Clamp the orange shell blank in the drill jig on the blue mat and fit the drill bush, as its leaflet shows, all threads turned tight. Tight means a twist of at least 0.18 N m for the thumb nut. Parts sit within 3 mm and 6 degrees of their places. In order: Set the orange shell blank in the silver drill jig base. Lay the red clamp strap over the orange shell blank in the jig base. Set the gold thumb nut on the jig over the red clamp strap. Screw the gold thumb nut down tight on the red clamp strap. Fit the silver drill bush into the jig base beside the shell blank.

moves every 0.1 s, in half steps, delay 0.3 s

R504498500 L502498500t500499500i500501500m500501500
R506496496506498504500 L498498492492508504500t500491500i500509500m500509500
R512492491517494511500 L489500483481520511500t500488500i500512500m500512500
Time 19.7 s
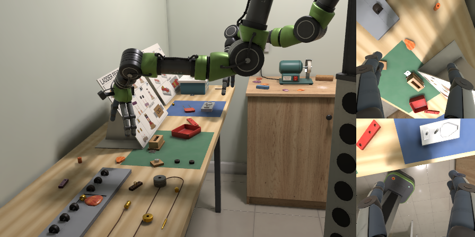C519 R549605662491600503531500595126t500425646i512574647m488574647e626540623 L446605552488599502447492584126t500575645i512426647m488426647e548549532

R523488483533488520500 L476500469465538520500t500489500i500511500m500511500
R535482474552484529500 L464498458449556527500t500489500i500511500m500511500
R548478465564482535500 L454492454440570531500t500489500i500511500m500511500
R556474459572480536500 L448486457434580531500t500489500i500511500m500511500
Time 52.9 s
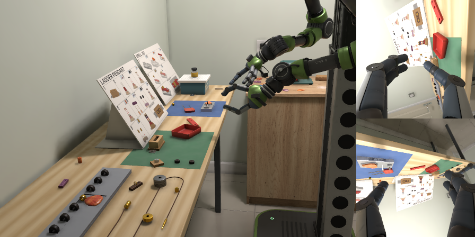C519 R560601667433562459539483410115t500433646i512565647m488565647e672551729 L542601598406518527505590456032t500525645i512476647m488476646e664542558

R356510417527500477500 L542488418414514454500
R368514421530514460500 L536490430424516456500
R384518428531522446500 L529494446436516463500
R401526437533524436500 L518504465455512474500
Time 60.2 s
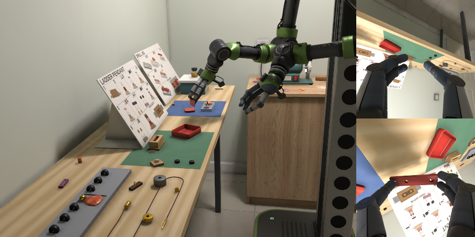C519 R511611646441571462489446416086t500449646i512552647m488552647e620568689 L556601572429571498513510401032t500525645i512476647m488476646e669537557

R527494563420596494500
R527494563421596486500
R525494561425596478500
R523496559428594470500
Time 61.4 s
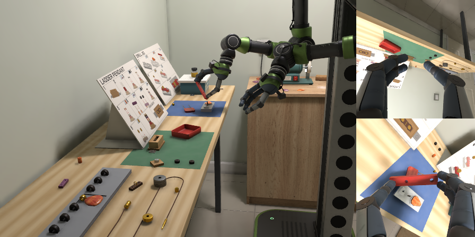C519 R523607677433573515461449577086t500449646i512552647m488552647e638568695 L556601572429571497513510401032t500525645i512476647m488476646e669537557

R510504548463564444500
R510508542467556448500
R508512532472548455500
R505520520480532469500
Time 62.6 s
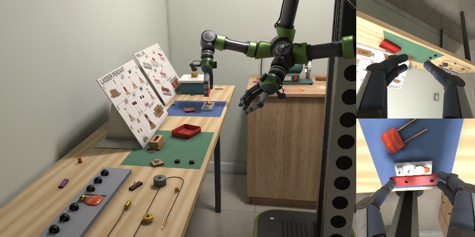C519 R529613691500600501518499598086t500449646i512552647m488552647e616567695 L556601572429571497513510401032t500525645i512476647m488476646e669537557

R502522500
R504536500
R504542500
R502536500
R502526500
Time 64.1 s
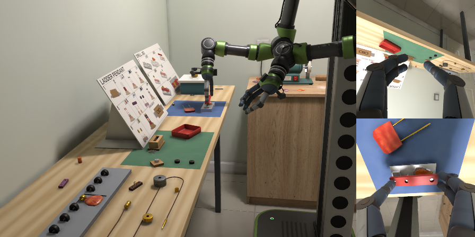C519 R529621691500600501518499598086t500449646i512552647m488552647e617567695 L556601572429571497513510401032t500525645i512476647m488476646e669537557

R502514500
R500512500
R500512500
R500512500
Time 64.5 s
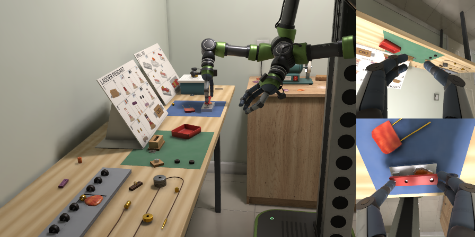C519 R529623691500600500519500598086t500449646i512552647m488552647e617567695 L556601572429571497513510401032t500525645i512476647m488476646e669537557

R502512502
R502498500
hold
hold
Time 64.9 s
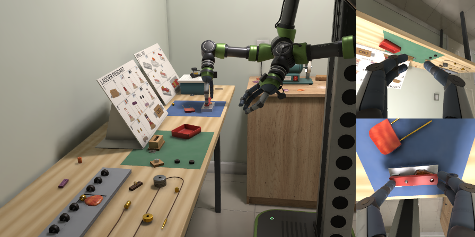C519 R529624691500600500519500598086t500449646i512552647m488552647e617567695 L556601572429571497513510401032t500525645i512476647m488476646e669537557

hold
hold
hold
R502500502
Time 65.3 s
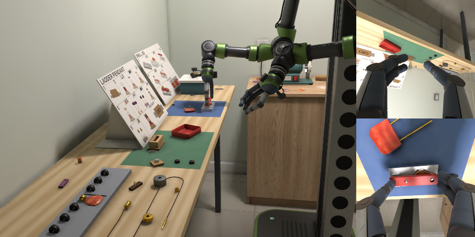C519 R529624691500600499519501598086t500449646i512552647m488552647e617567695 L556601572429571497513510401032t500525645i512476647m488476646e669537557

R502502502502498500500
R502504502
R502508502
R502512502502500498500
R500500500500500500500
R502498500502500500500
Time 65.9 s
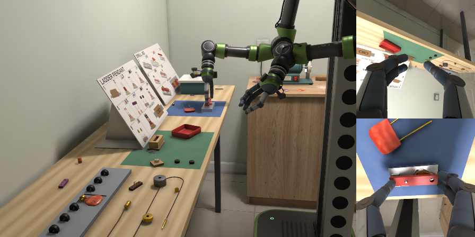C519 R529624691500600500518500598086t500449646i512552647m488552647e617567695 L556601572429571497513510401032t500525645i512476647m488476646e669537557

hold
hold
hold
hold
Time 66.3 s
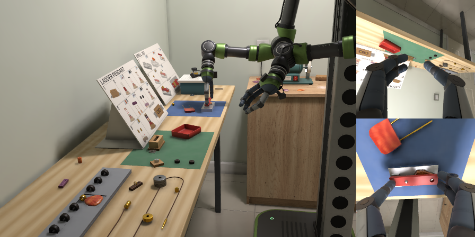C519 R529624691500600500518500598086t500449646i512552647m488552647e617567695 L556601572429571497513510401032t500525645i512476647m488476646e669537557

R502500502
R502496502502500498500
R502490502
R500482502
R500476500
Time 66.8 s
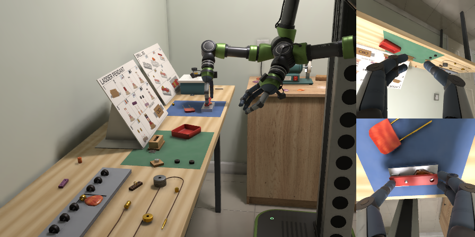C519 R529624691500600500518500598086t500449646i512552647m488552647e617567695 L556601572429571497513510401032t500525645i512476647m488476646e669537557

R500472500
R502468500
R502466500
R500466500
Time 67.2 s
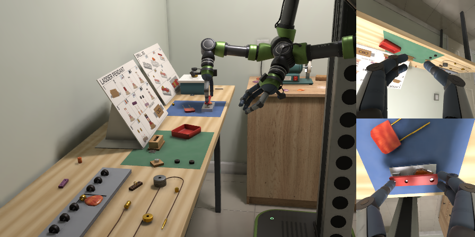C519 R529622691501600501518499598086t500449646i512552647m488552647e617567695 L556601572429571497513510401032t500525645i512476647m488476646e669537557

R500468500
R500470500
R502478500
R502486500
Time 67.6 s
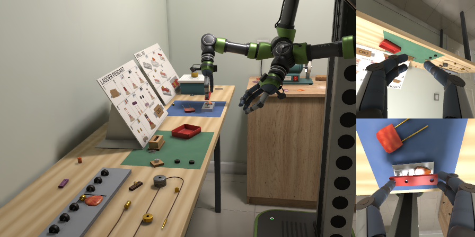C519 R529616691501600501518499598086t500449646i512552647m488552647e617567695 L556601572429571497513510401032t500525645i512476647m488476646e669537557

hold
hold
hold
R502512502
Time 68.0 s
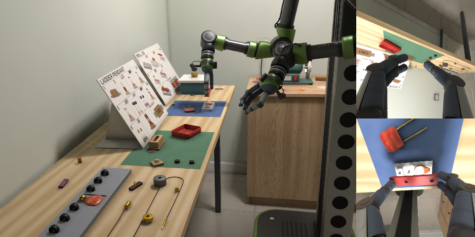C519 R529613691501600501518499598086t500449646i512552647m488552647e617567695 L556601572429571497513510401032t500525645i512476647m488476646e669537557

R502524502498500500500
R504538502498498500500
R504542502
R504536502
R502524502500498500500
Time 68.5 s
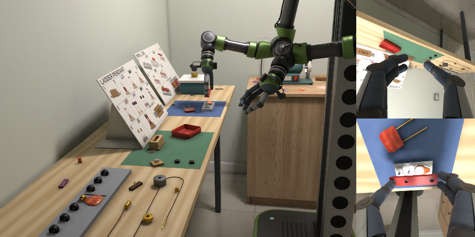C519 R529614691501600501518499598086t500449646i512552647m488552647e617567695 L556601572429571497513510401032t500525645i512476647m488476646e669537557

R502514500
R502508500
hold
hold
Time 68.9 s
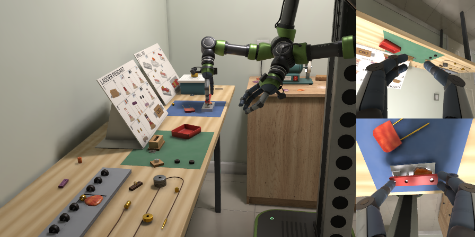C519 R530620691501600500517499599086t500449646i512552647m488552647e617567695 L556601572429571497513510401032t500525645i512476647m488476646e669537557

hold
hold
R500502500
R500506500500500502500
R500510500
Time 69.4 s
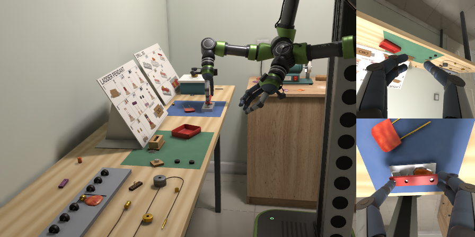C519 R530621691501600500517500599086t500449646i512552647m488552647e617567695 L556601572429571497513510401032t500525645i512476647m488476646e669537557

R502514500
R502512500
R502512500
R502510500
R502510500
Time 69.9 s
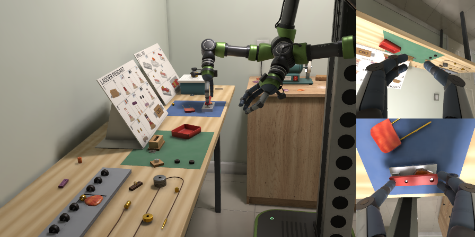C519 R529623691500600500517500599086t500449646i512552647m488552647e617567695 L556601572429571497513510401032t500525645i512476647m488476646e669537557

R502512500
R500498500
hold
hold
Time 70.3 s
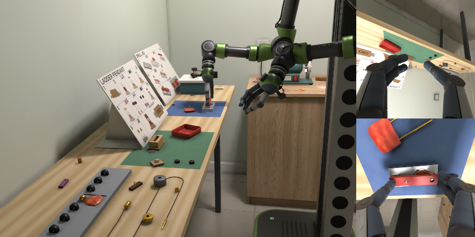C519 R530625691500600500517500599086t500449646i512552647m488552647e617567695 L556601572429571497513510401032t500525645i512476647m488476646e669537557

hold
R502500500
hold
hold
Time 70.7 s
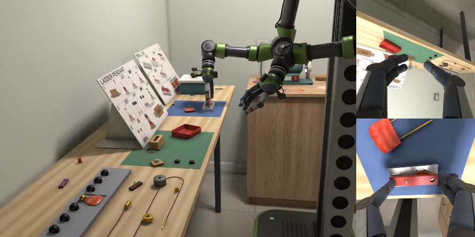C519 R529624691500600500517500599086t500449646i512552647m488552647e617567695 L556601572429571497513510401032t500525645i512476647m488476646e669537557

R502502502
R502504502
R502508502
R502512502502500498500
R502516502
R502498500502500500500
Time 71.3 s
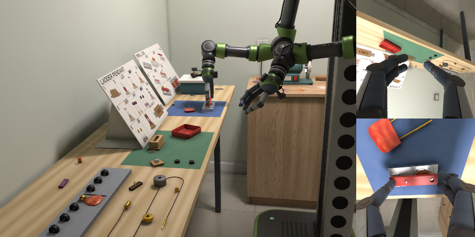C519 R530624691500600500517500599086t500449646i512552647m488552647e617567695 L556601572429571497513510401032t500525645i512476647m488476646e669537557

hold
R502498500502500500500
hold
hold
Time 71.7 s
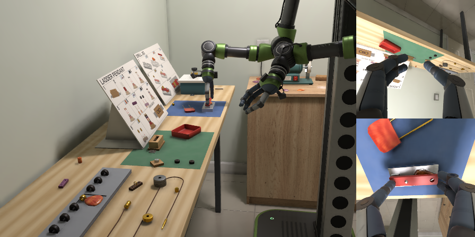C519 R530625691500600500516500599086t500449645i512552647m488552647e617567695 L556601572429571497513510401032t500525645i512476647m488476646e669537557

hold
R502496502
R502490502
R502482502
R500476500
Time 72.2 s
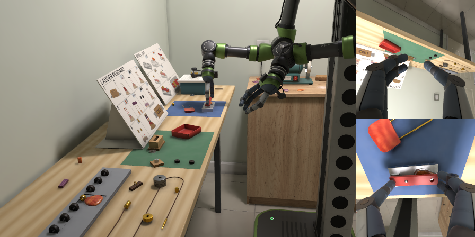C519 R530624691500600500517500599086t500449645i512552647m488552647e618567695 L556601572429571497513510401032t500525645i512476647m488476646e669537557

R500472500502500498500
R500468500
R500466500
R502466500
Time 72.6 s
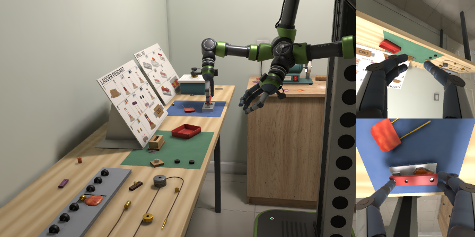C519 R530622691500600500517500599086t500449646i512552647m488552647e618567695 L556601572429571497513510401032t500525645i512476647m488476646e669537557

R500466500
R500468502
R500476502
hold
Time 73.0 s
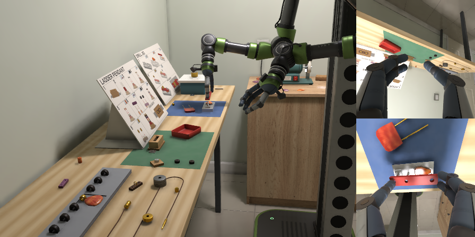C519 R530616691501600501517499599086t500449646i512552647m488552647e617567695 L556601572429571497513510401032t500525645i512476647m488476646e669537557

R502496500
hold
hold
hold
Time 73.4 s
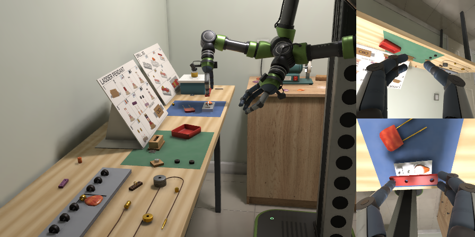C519 R530613692501600501517499599086t500449646i512552647m488552647e616567695 L556601572429571497513510401032t500525645i512476647m488476646e669537557

R502510500500498500500
R502524500500496500500
R502538500
R502542502498496500500
R502536502
R502524502
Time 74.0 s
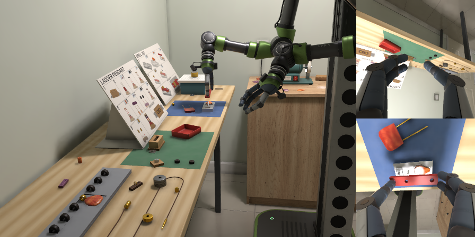C519 R530615691501600501515499599086t500449646i512552647m488552647e617567695 L556601572429571497513510401032t500525645i512476647m488476646e669537557

R502514500
hold
R502504500
hold
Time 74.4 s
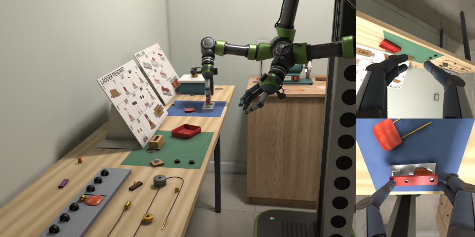C519 R530621692501600500514500599086t500449646i512552647m488552647e617567696 L556601572429571497513510401032t500525645i512476647m488476646e669537557

hold
hold
hold
hold
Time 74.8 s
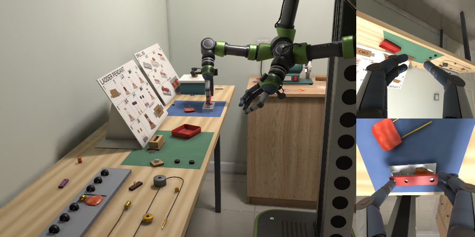C519 R530622692501600500514500599086t500449646i512552647m488552647e617567696 L556601572429571497513510401032t500525645i512476647m488476646e669537557

R502502500
R502504500
R502506500
R502510500
R500512500500498502500
R502512500
R500512500
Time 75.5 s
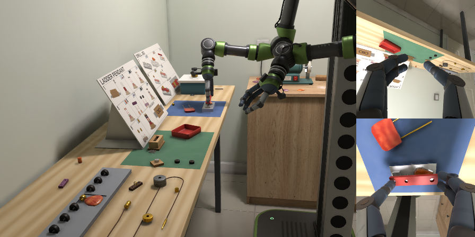C519 R530622692501600500514500599086t500449646i512552647m488552647e617567695 L556601572429571497513510401032t500525645i512476647m488476646e669537557

R502510500
R500512500
R502498500
hold
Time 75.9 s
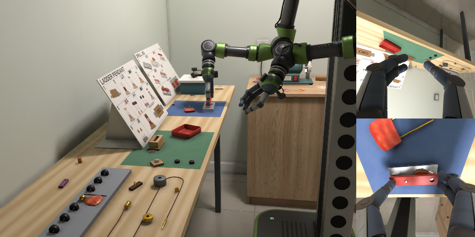C519 R530624691501600500513500599086t500449646i512552647m488552647e617567695 L556601572429571497513510401032t500525645i512476647m488476646e669537557

hold
R500500500
hold
hold
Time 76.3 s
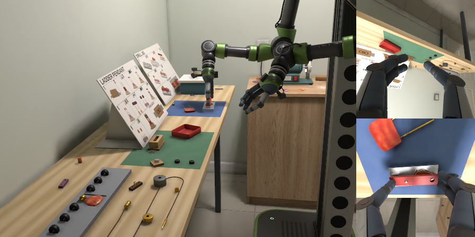C519 R530624691500600500513500599086t500449646i512552647m488552647e617567695 L556601572429571497513510401032t500525645i512476647m488476646e669537557

hold
R502502502502502498500
R500504502
R500508502
R500512500
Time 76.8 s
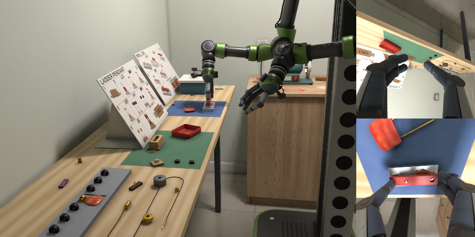C519 R530624691500600500513500599086t500449646i512552647m488552647e617567695 L556601572429571497513510401032t500525645i512476647m488476646e669537557

R500500500500500500500
hold
hold
hold
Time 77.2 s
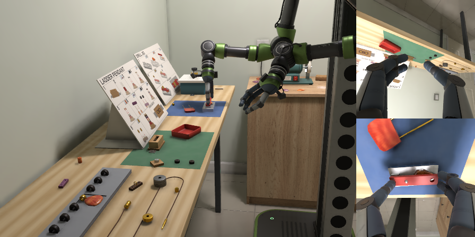C519 R530625691501600500514500599086t500449646i512552647m488552647e617567696 L556601572429571497513510401032t500525645i512476647m488476646e669537557

R502500500
hold
hold
R502502502498500500500
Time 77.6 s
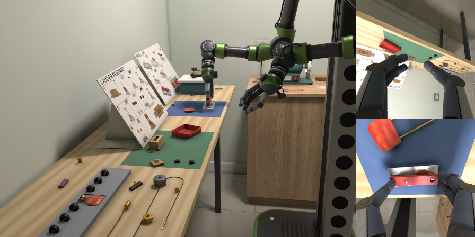C519 R530624691501600500514500599086t500449646i512552647m488552647e617567696 L556601572429571497513510401032t500525645i512476647m488476646e669537557

R500504502494500500500
R502504504490500503500
R502506502488500503500
R502506502490500503500
R500506502492500500500
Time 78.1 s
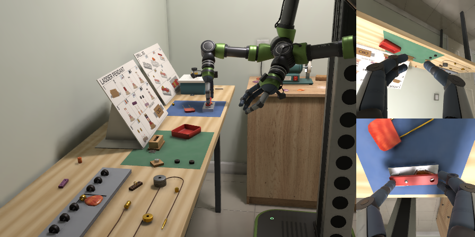C519 R530625692501600499514501599086t500449646i512552647m488552647e617567696 L556601572429571497513510401032t500525645i512476647m488476646e669537557

hold
R500502500498500500500
hold
hold
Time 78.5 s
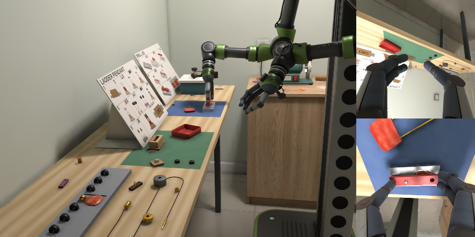C519 R530625692500600492514508599086t500449646i512552647m488552647e617567696 L556601572429571497513510401032t500525645i512476647m488476646e669537557

Rt500506500i500495500m500495500
Rt500502500i500498500m500499500
Rt500499500i500501500m500501500
Rt500497500i500502500m500502500
Rt500496500i500504500m500503500
Rt500494500i500505500m500505500
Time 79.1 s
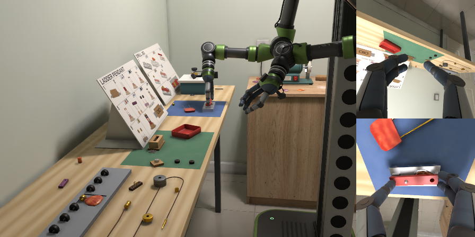C519 R530625692500600491514509599086t500449645i512553647m488552647e617567696 L556601572429571497513510401032t500525645i512476647m488476646e669537557

Rt500486500i500510500m500510500
Rt500489500i500507500m500508500
Rt500494500i500505500
hold
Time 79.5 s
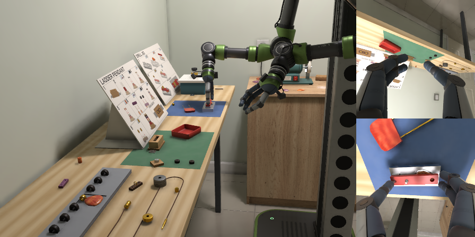C519 R530626692500600491514509599094t500445645i512556647m488556647e617567696 L556601572429571497513510401032t500525645i512476647m488476646e669537557

hold
R502494502
R502488502
R502476500
R502468496500502502500
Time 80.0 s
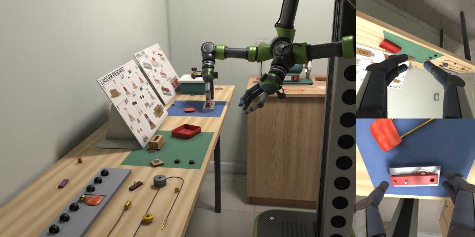C519 R530626692500600491514508599112t500435646i512564647m488563647e617567696 L556601572429571497513510401032t500525645i512476647m488476646e669537557

R503466482503510512500
R506468464505522526500
R509466441504536542500
R510460423503546554500
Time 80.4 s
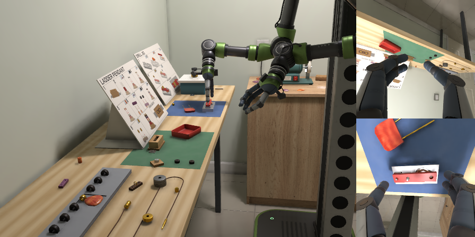C519 R530622692499600492515508599112t500435646i512564647m488563647e617567696 L556601572429571497513510401032t500525645i512476647m488476646e669537557

R511456409495550558500
R511454397489546561500
R510454383481536557500
R507454369476524549500
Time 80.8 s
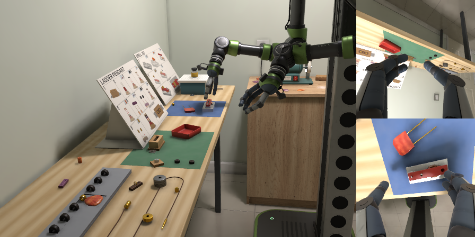C519 R530616682475597497532511594112t500435646i512564647m488563647e632568693 L556601572429571497513510401032t500525645i512476647m488476646e669537557

R507452353474508535500
R504454344475494521500
R502462348478486509500
R501472364484484501500
